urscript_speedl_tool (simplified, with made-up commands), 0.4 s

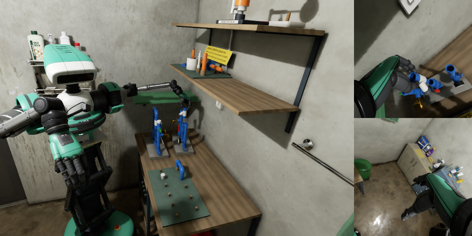R -286 437 497, 0 100 0, 72 0 -69, 96, tips 15 -12 123, 21 106 124, 4 106 125, -13 107 122, -28 104 102. L 105 596 1481, -1 100 2, -98 -1 -18, 22, tips 15 -28 125, 23 -64 125, 6 -65 126, -10 -43 56, -22 -42 51. Base. Camera 939, 3 42 91, 100 -7 0

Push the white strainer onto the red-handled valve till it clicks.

right: speedl(in_tool([0.000, 0.000, 0.000, 0.00, 0.00, 0.00]), a=5)
right: rq_move(0)
right: set_thumb([0.000, 0.000, 0.000])
right: set_index([0.000, 0.000, 0.000])
right: set_middle([0.000, 0.000, 0.000])
right: set_ring([0.000, 0.000, 0.000])
right: set_little([0.000, 0.000, 0.000])
left: speedl(in_tool([0.019, 0.005, 0.070, -0.01, -0.01, -0.01]), a=5)
left: rq_move(237)
left: set_thumb([0.000, 0.000, 0.000])
left: set_index([0.000, 0.000, 0.000])
left: set_middle([0.000, 0.000, 0.000])
left: set_ring([0.000, 0.000, 0.000])
left: set_little([0.000, 0.000, 0.000])
set_base([0.000, 0.000, 0.000])
